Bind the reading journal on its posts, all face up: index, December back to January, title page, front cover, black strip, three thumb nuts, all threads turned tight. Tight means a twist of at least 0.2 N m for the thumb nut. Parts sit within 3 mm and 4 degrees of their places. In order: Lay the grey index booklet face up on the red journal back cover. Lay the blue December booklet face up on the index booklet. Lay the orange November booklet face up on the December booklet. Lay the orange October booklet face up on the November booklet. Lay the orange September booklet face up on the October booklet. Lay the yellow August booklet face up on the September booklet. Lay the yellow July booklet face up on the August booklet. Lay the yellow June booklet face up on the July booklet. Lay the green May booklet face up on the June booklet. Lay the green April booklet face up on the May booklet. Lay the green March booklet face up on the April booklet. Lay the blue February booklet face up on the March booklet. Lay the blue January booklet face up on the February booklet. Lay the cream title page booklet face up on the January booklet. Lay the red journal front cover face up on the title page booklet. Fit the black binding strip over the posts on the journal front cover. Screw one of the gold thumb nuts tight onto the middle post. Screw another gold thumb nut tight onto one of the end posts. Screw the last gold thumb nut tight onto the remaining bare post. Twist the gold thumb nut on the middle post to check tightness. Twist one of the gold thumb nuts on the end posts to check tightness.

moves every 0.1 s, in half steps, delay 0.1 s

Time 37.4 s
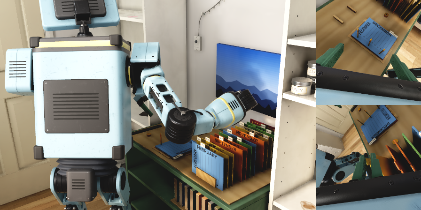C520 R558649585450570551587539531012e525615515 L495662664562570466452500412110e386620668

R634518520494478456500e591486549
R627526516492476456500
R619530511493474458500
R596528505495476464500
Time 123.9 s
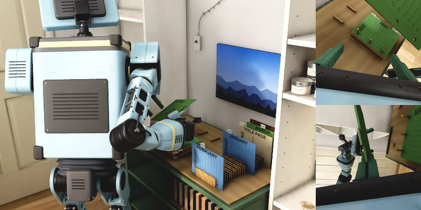C520 R509655617476509597530595498003e472622512 L495662664562570466452500412110e386619668

R510604497493520536500e515524508
R519588500495512529500e516540518
R520560502496506520500
R511530501
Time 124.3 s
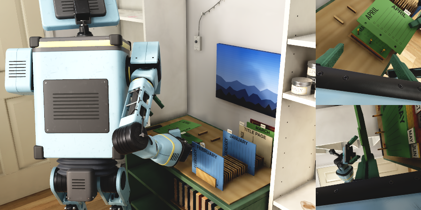C520 R512674617484509598507599492003e475629514 L495662664562570466452500412110e386620668

hold
hold
hold
hold
R502502518
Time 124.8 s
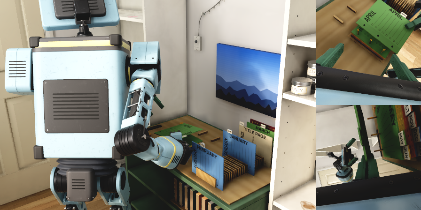C520 R512675617485510598506599491003e476629515 L495662664562570466452500412110e386620668

R504508532
R503510529
R502512514500498500500
R499514504
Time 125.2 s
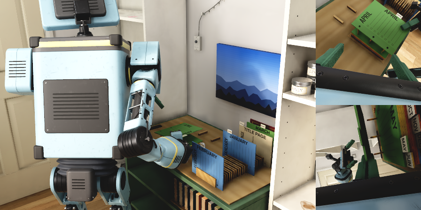C520 R513677622484510598506599491003e479633516 L495662664562570466452500412110e386620668

R501516502
R500520500
R500520500
R500514500
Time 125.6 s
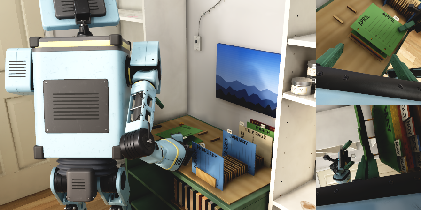C520 R513681622483510598506599491003e480635518 L495662664562570466452500412110e386620668

hold
hold
hold
R500512500497500499500e491506505
